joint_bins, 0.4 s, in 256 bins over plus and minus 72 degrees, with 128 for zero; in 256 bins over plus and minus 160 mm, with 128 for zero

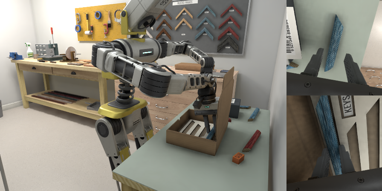R joints 78 17 -96 97 64 -82 -11, 449 -16 35, 24 -2 -97, -97 -8 -24, 21. L joints 86 87 -102 131 79 -78 129, 296 336 59, 0 0 -100, -100 9 0, 44. Torso joints 447. Base. Camera 647 -805 417, -55 79 -29, 82 57 -1

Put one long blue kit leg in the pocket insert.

128 127 128 128 128 128 129 0 128 128 128 128 128 128 128 101 128 128 128 128
